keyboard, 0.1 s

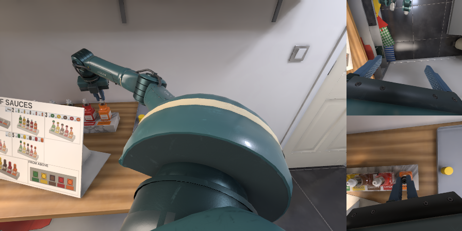R -341 374 652, -9 94 33, 97 1 23, 12. L -463 143 -165, 0 100 0, -25 0 -97, 110. Base. Head -76 36. Camera 1397, 0 59 81, 100 0 0

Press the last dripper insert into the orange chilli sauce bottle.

R> z16
